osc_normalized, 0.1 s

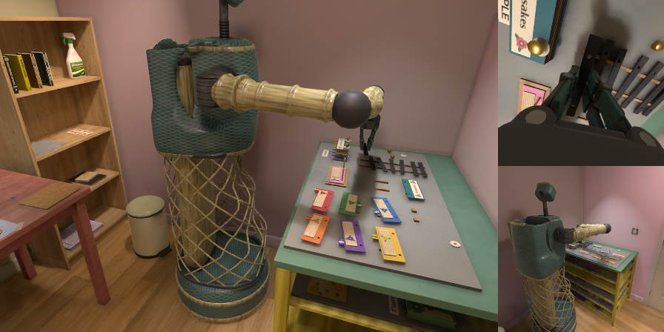R 694 72 109, 1 0 -100, 100 -2 1, 18. Base. Camera 470 -1342 632, -20 88 -43, 97 23 0

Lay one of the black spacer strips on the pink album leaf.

[-0.059, -0.096, 0.038, -0.003, 0.003, -0.018, 0.85, 0.000, 0.000, 0.000]
